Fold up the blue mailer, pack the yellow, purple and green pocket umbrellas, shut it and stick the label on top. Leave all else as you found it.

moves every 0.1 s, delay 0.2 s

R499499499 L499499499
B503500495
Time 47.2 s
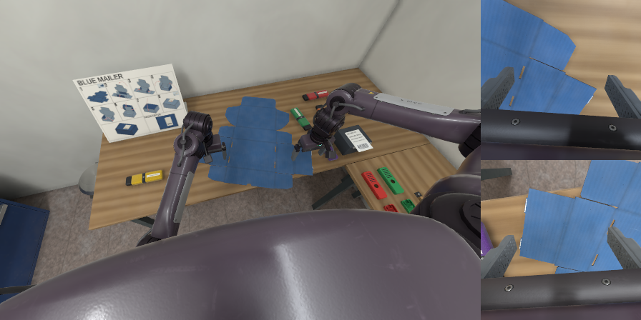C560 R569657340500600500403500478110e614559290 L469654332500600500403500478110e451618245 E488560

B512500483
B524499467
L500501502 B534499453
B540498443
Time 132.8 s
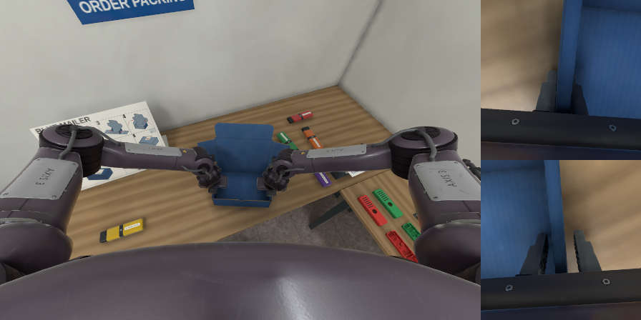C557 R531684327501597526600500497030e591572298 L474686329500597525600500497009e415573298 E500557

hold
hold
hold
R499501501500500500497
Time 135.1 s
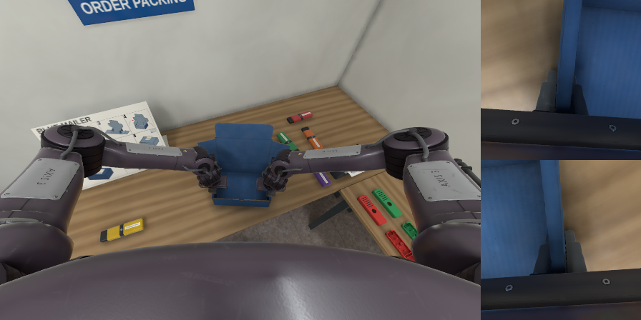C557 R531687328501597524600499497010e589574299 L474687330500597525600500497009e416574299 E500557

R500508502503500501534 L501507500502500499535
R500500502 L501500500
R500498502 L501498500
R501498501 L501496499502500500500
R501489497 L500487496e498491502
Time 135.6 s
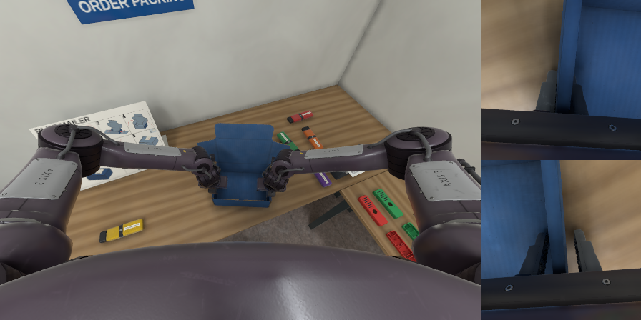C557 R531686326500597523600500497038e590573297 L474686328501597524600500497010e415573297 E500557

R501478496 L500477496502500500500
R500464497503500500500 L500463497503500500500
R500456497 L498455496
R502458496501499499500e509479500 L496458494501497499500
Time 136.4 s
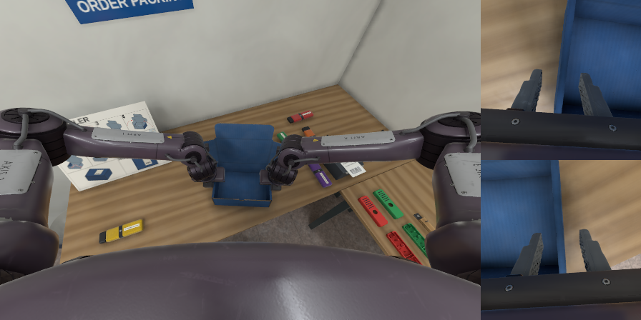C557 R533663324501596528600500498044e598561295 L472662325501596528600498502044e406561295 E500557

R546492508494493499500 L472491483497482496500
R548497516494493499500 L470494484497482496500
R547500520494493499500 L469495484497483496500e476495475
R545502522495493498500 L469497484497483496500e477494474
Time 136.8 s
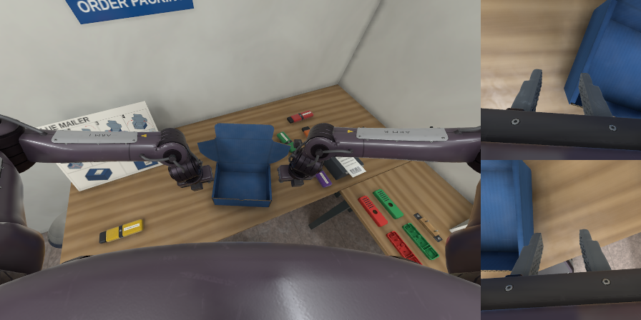C557 R550656324500598521600498508044e611554286 L462656318501597525596492526044e394558287 E500557

R544505523495492498500 L469498485497482496500
R543506524494492499500 L469499484497482497500
R543507526494492500500 L469499484497483497500
R542508525494492500500 L469500485497483497500
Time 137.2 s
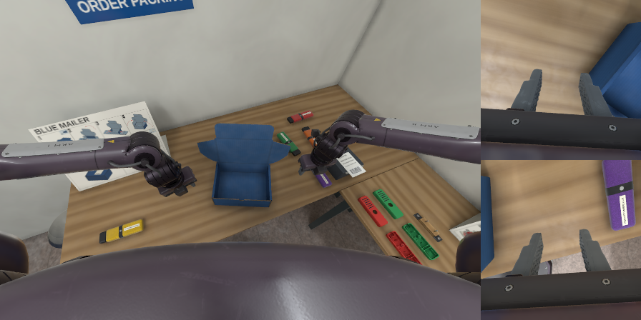C557 R570657334500599512598497520044e616551280 L448654312501598521585488552044e383556274 E500557

R539509523495492499500 L469501485497482497500
R530507518496493499500 L469502485497482497500
R521505513497495500500 L469502485497483497500
R511502506 L469502484497483498500
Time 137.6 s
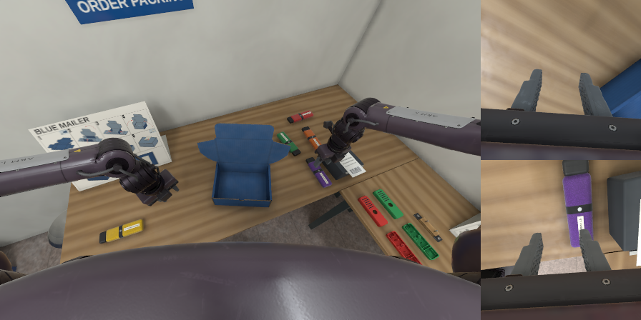C557 R588660345500600503595499531044e613552284 L434654305500599517567487573044e375554259 E500557

L470502484497482498500
L470503484497482498500
L470503485497482499500
L470504485497482499500
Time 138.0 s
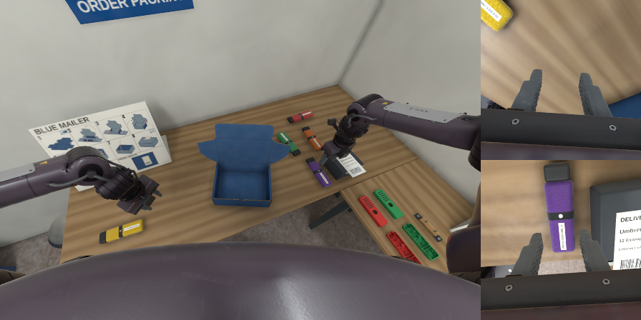C557 R594662349499600500593501536044e610553287 L421655298501599512544489589044e371553244 E500557

L470504485497482499500
L471505484498483499500
L471505484498483499500
L471505484497482499500
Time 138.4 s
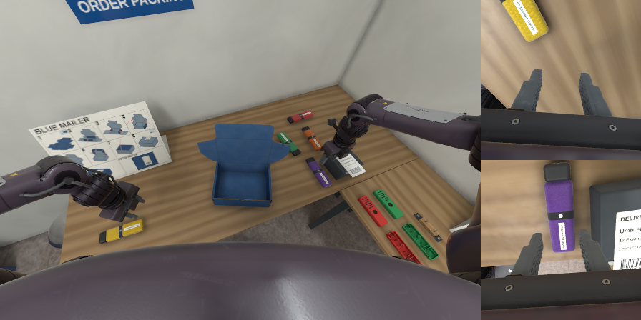C557 R594662349500600500593500536044e610553287 L408656292500600508518492598044e370551233 E500557

L471505485497482499500e501499484
Re496497505 L471506485497482500500e500502486
L473506485498483500500e501500489
R500499500 L476505487498485500500e501498493
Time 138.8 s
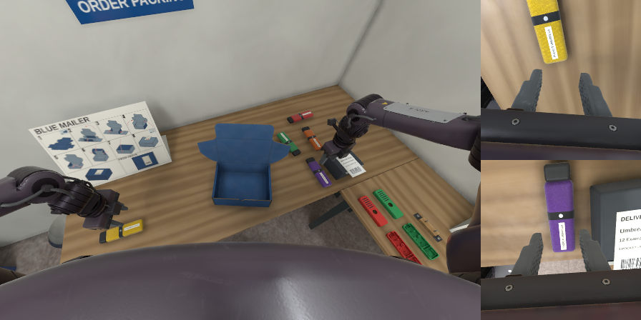C557 R594662349500600500593500536044e610553287 L395659285500600504491496600044e370549224 E500557

L480505488498487500500
L488502494499492500500
L497500497
hold
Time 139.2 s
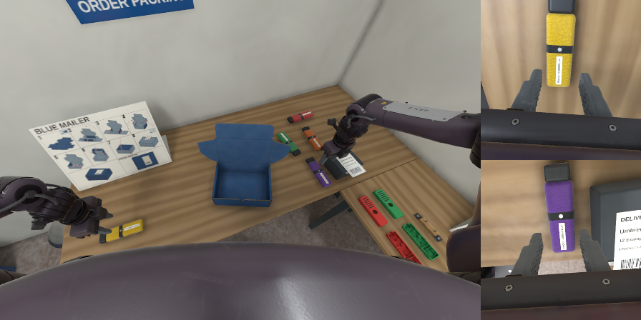C557 R594662349500600500593500536044e609552288 L384662280500600500468500595044e371549220 E500557

hold
hold
hold
R501499498 L500499498
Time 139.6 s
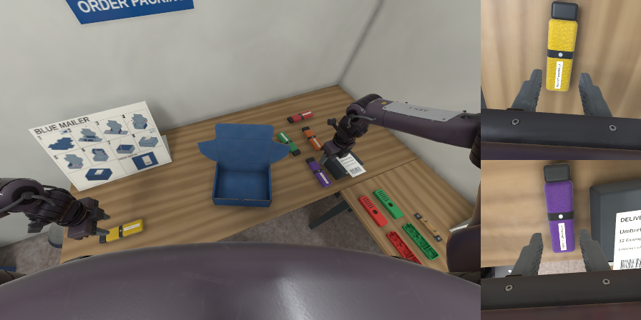C557 R594662349500600500593500536044e609552288 L383662279500600500465500594044e371549219 E500557

R501499497
L501499498
hold
R500499499
hold
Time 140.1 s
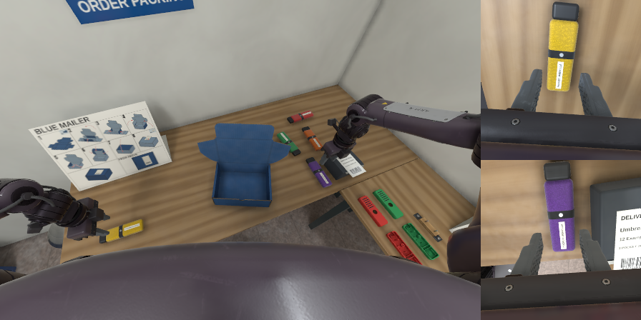C557 R594662349500600500593500536044e610552287 L383662279500600500466500594044e371549219 E500557

L500503499500500500528
L500512499
L500523499
L500533500
L499537500500499500500
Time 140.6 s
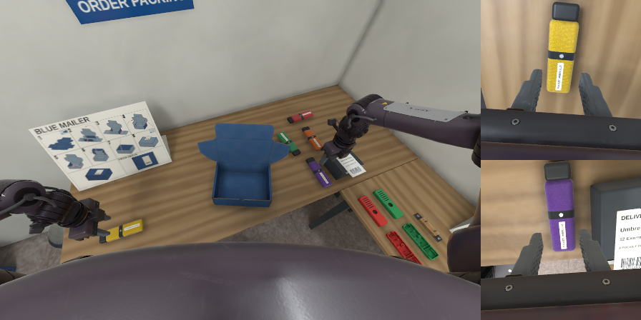C557 R594662349500600500593500536044e610552287 L383664279500600500466500594044e371549221 E500557

L499533499
L500526499
L501522498
L501516499
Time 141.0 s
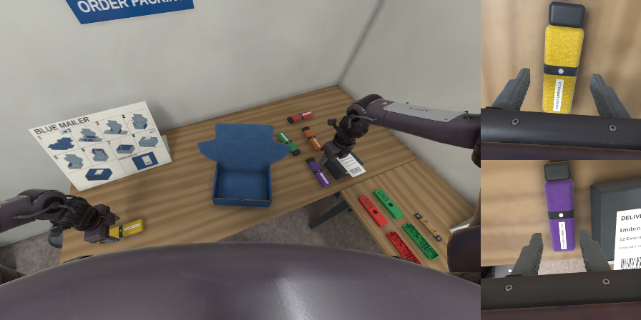C557 R594662349500600500593500536044e610552287 L383679279500600499465501594072e370552232 E500557

L501508499
hold
hold
hold
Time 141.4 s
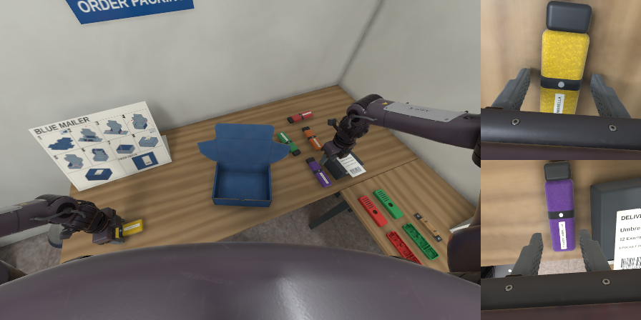C557 R594662349500600500593500536044e610552287 L383687278500600500465500594072e371554238 E500557

hold
L500499500500500500469
hold
hold
L501499499
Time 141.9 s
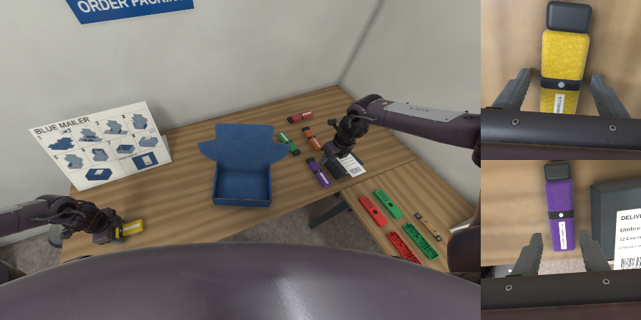C557 R594662349500600500593500536044e610552287 L383687279500600500465500594072e371554238 E500557

hold
hold
hold
hold
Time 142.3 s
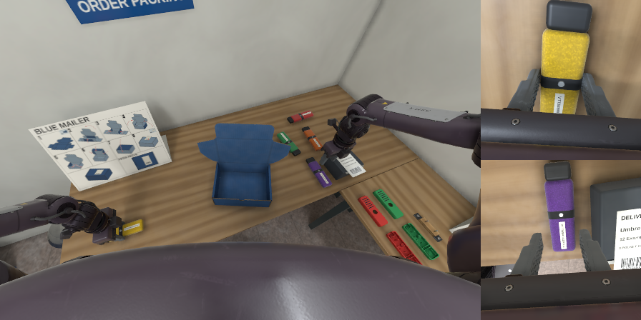C557 R594662349500600500593500536044e610552287 L383687279500600500465500594048e371554238 E500557

hold
hold
L500499499500500500490
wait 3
L501495499
L501485499
L501473500
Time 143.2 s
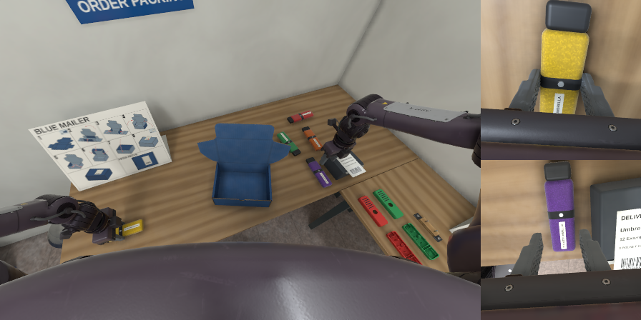C557 R594662349500600500593500536044e610552287 L383686278500600500465501594047e371554238 E500557

L502464500
L505463501501501500500
L508472502
L513479504500502500500
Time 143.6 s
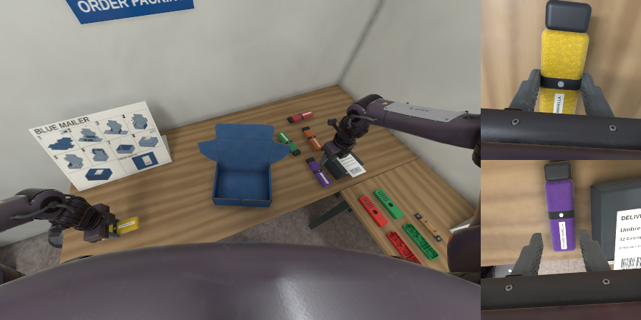C557 R594661349500600500593500536044e610552287 L384674279500600500465500594047e370551230 E500557

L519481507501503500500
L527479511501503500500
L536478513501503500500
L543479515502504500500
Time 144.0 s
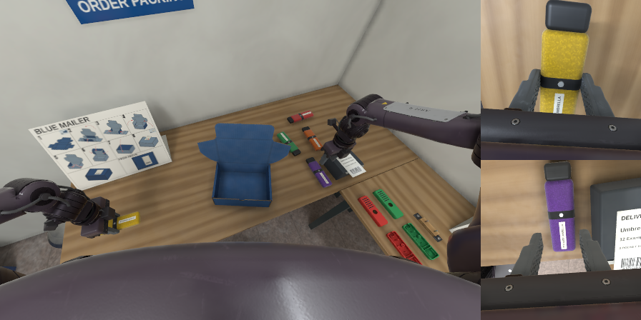C557 R594662349500600500593500536044e610552287 L390665282500600501468499595047e371549225 E500557

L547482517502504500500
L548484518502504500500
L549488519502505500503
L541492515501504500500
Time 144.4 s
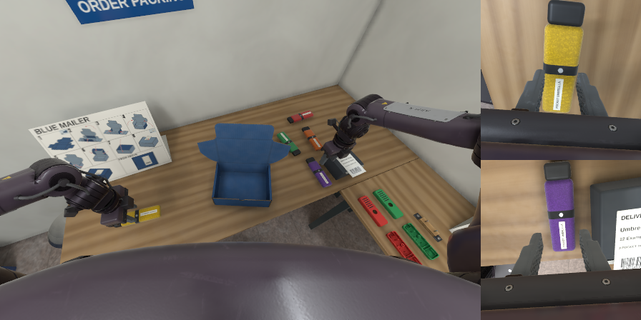C557 R594662349500600500593500536044e610552287 L409656289500600504474496596038e370551232 E500557

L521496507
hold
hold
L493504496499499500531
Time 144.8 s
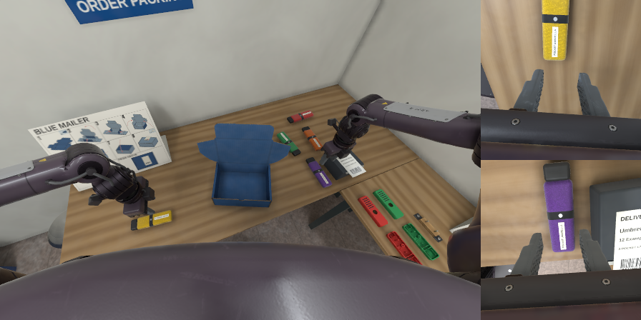C557 R594662348500600500593500536044e609552287 L422653294500600505478495597041e371553246 E500557

L486509494498498500500
L479513491498497500500
L475515489498496500500
L478514489498497500500
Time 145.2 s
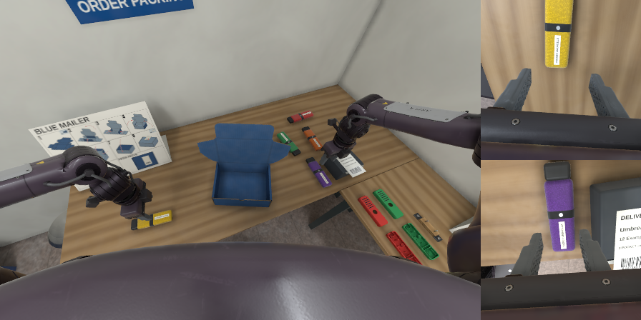C557 R594662349500600500593500536044e610552287 L418656293500600503476497597072e371553245 E500557

L485510492498498500500
L492504496
hold
hold
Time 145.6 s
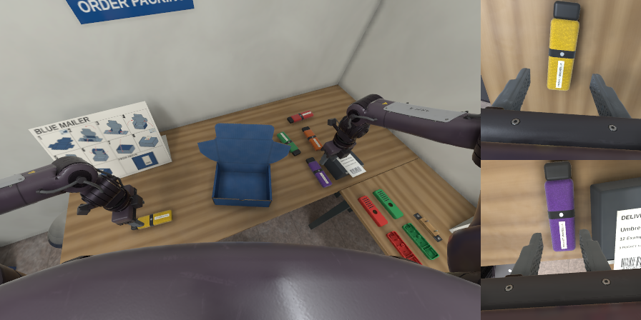C557 R594661349500600500593500536044e610552287 L410661289500600500472500596072e371553240 E500557

hold
L500510499
L500522499500501500500
L500532500
